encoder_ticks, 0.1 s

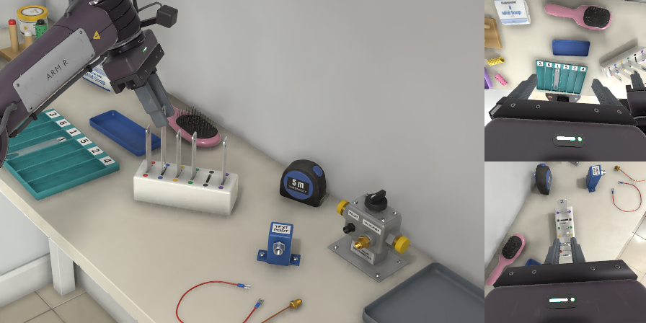R joints 31 7 -19 81 -51 -103 118, 594 -185 955, 27 -37 -89, -81 -58 0, 21. L joints 45 -16 -8 65 -16 -112 32, 613 28 1033, 0 0 -100, 0 -100 0, 110. Torso joints 822. Camera -57 -1063 1581, 57 61 -55, 75 -66 4
2397,2131,1833,2968,1465,879,3396,21,2555,1862,1957,2785,1867,774,2413,110,822

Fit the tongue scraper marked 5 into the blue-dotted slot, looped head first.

2398,2134,1828,2963,1468,886,3399,15,2555,1862,1957,2785,1867,774,2413,110,822
